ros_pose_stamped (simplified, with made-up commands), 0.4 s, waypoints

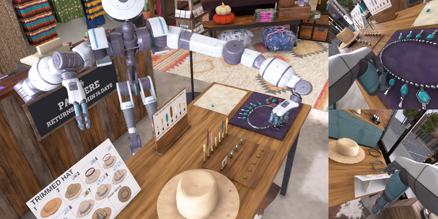R 720 -325 388, 0 0 -100, 100 0 0, 119, tips 21 -14 152, 30 130 154, 6 130 155. L 704 696 17, -1 0 -100, -10 99 1, 2, tips 24 -41 133, 27 -72 135, 9 -55 84. Base. Camera 1797 -196 1067, -81 17 -56, 27 96 -10
right_pose: {position: {x: 0.7196, y: -0.3251, z: 0.3883}, orientation: {x: 0.707, y: 0.707, z: -0.001, w: 0.000}}
right_gripper: {position: 0.1190}
right_thumb: {thumb_x: 0.0213, thumb_y: -0.0136, thumb_z: 0.1519}
right_index: {index_x: 0.0299, index_y: 0.1296, index_z: 0.1536}
right_middle: {middle_x: 0.0057, middle_y: 0.1303, middle_z: 0.1545}
left_pose: {position: {x: 0.7042, y: 0.6960, z: 0.0171}, orientation: {x: 0.050, y: -0.999, z: -0.003, w: 0.005}}
left_gripper: {position: 0.0022}
left_thumb: {thumb_x: 0.0237, thumb_y: -0.0411, thumb_z: 0.1334}
left_index: {index_x: 0.0269, index_y: -0.0725, index_z: 0.1352}
left_middle: {middle_x: 0.0090, middle_y: -0.0550, middle_z: 0.0843}
base: {forward: 0.0000, left: 0.0000, turn_left: 0.000}

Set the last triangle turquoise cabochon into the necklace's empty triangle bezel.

right_pose: {position: {x: 0.7196, y: -0.3248, z: 0.3885}, orientation: {x: 0.707, y: 0.707, z: -0.001, w: 0.000}}
right_thumb: {thumb_x: 0.0212, thumb_y: -0.0135, thumb_z: 0.1519}
left_pose: {position: {x: 0.7043, y: 0.6970, z: 0.0181}, orientation: {x: 0.050, y: -0.999, z: -0.003, w: 0.005}}
left_gripper: {position: 0.0037}
left_thumb: {thumb_x: 0.0238, thumb_y: -0.0401, thumb_z: 0.1334}
left_index: {index_x: 0.0269, index_y: -0.0735, index_z: 0.1352}
left_middle: {middle_x: 0.0090, middle_y: -0.0544, middle_z: 0.0849}
base: {forward: 0.0000, left: -0.0001, turn_left: 0.000}
